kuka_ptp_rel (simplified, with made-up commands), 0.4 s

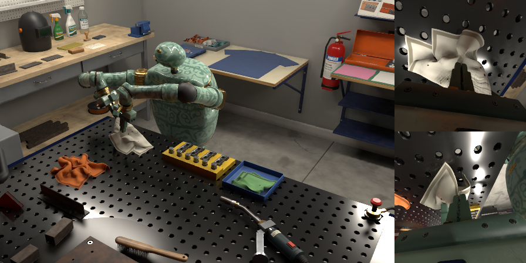R joints 105 54 -67 119 -95 98 -59, 450 -136 122, -7 51 -86, -99 -12 1, 3. L joints 133 9 -104 91 142 -83 100, 503 -52 93, 1 -19 -98, -1 -98 19, 2. Torso joints 172. Base. Camera 1786 1235 1026, -74 -49 -47, -56 83 1

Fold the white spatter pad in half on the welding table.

R: PTP_REL {A1 4.61, A2 0.96, A3 -0.61, A4 0.22, A5 -2.80, A6 4.94, A7 3.28}
R: GRIP(5.8)
L: PTP_REL {A1 -2.49, A2 -0.73, A3 0.26, A4 -0.57, A5 -2.48, A6 3.01, A7 -0.67}
L: GRIP(0.0)
